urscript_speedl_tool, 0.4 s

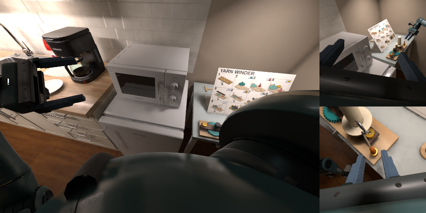R 537 505 229, -42 76 49, 76 1 65, 34. L -223 161 238, 89 7 44, 39 38 -84, 110. Base. Head -28 49. Camera 1421, 0 75 66, 100 0 0

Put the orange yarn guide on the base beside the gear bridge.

speedl(in_tool([-0.053, 0.091, -0.160, -0.14, -0.05, 0.02]), a=5) # right
rq_move(176) # right
speedl(in_tool([0.000, 0.000, 0.000, 0.00, 0.00, 0.00]), a=5) # left
rq_move(0) # left
set_base([0.000, 0.000, 0.000])
set_head([0.00, 0.00])
